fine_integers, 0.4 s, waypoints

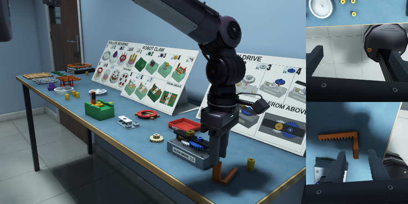R 510 -536 70, -1 0 -100, -93 -37 1, 36. L 348 374 383, 0 0 -100, 0 -100 0, 110. Base. Camera 82 -943 375, 49 82 -29, 86 -51 0
50963,-53610,7027,25937,-17608,-114,3639,34808,37418,38337,31411,0,-41,11000,0,0,0

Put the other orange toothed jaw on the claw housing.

51112,-53515,5189,25935,-17609,6,1753,34801,37438,38344,31404,2,-36,11000,3,-2,-3
